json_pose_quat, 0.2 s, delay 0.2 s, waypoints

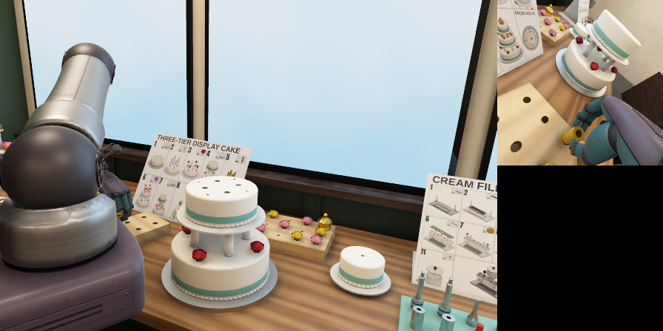R 284 487 900, 0 0 -100, 42 -91 0, 19, tips 15 29 124, 23 64 125, 6 62 125, -10 40 64, -21 39 58. Base. Camera -14 -501 1343, 59 76 -28, 80 -60 4
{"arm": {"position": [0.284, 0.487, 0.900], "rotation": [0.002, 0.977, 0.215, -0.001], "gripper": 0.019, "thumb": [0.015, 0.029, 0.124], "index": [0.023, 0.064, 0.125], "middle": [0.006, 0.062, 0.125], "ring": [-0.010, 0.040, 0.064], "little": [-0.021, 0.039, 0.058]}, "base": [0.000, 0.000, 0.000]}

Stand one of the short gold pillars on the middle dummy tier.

{"arm": {"position": [0.301, 0.463, 1.001], "gripper": 0.002, "thumb": [0.016, 0.039, 0.122], "index": [0.023, 0.058, 0.124], "middle": [0.006, 0.056, 0.123], "ring": [-0.010, 0.040, 0.059], "little": [-0.020, 0.040, 0.054]}}
